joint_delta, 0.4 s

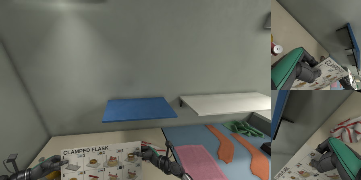R joints -8 21 -17 100 72 -30 49, 444 -49 997, 18 98 -9, 87 -20 -46, 3, tips 15 34 124, 20 52 124, 4 51 124, -12 51 122, -29 52 110. L joints 4 27 17 65 101 -78 14, 438 314 995, 1 -100 0, -89 -1 46, 2, tips 15 -33 124, 21 -49 125, 4 -50 124, -12 -50 122, -27 -49 108. Torso joints 450. Base. Head -6 25. Camera 92 -10 1543, 90 -10 -42, -11 -99 0

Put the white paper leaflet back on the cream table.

R500500500501496499504537t500482500i500524501m500525501r500521500l502528498 L500500500500500500500539t500518500i500468497m500480500r500478500l499475501 B500500500
